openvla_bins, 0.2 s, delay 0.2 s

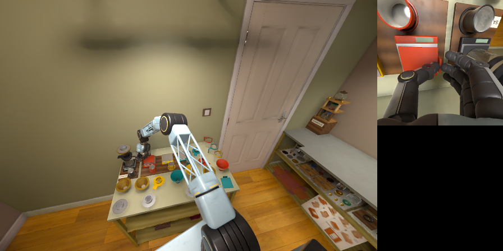R -419 294 1163, -21 82 53, -96 -5 -29, 0, tips 0 -12 174, 30 20 178, 0 11 174, -30 19 178. Base. Camera 1000, 0 -82 -58

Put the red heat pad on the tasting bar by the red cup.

129 130 130 128 128 128 0 128 128 128 128 128 128 128 128 128 128 128 128 128 128 128
